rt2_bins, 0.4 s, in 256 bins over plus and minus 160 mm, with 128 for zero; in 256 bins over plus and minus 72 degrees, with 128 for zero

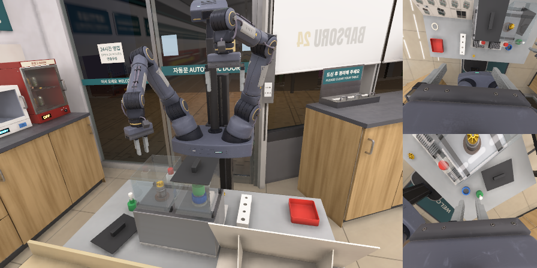R 463 -217 1049, 1 0 -100, 85 -53 1, 26. L 421 147 1310, 0 0 -100, 0 -100 0, 110. Base. Camera 1234 289 1460, -89 -27 -37, -26 96 -7

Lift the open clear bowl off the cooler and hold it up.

0 145 139 149 128 128 99 195 128 128 128 128 128 128 0 128 128 128
